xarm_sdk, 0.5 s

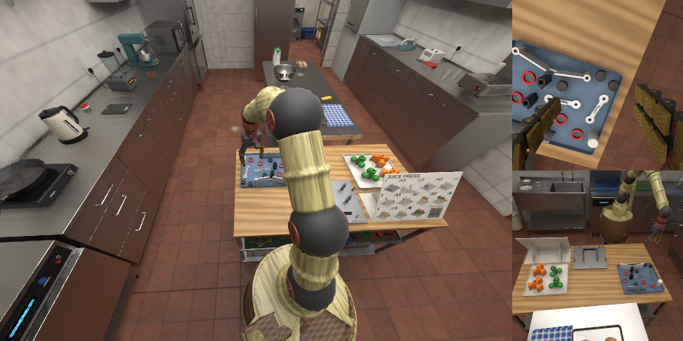R 636 -87 1097, -1 0 -100, 1 100 0, 95. Base. Camera 48 159 1792, 57 -26 -78, -42 -91 0
arm.set_servo_cartesian([635.8, -87.5, 1096.9, 179.8, -0.7, 179.3])
arm.set_gripper_position(609)
base.move(0.0, 0.0, 0.0)

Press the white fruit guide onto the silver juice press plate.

arm.set_servo_cartesian([746.7, -99.2, 1025.6, 180.1, 0.3, 178.9])
arm.set_gripper_position(322)
base.move(0.1, 0.2, 0.0)
